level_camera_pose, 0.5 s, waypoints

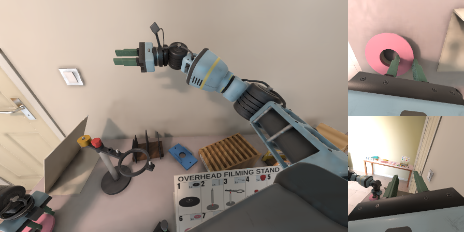R -193 65 448, -99 -1 -15, -14 -40 91, 40. L -525 616 144, 0 100 0, 20 0 98, 33. Base. Head -21 35. Camera 654, 0 58 82, 100 0 0
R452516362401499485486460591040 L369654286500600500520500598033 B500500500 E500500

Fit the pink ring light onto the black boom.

R465513367401499485486460591040 L380634283500600499531501595000
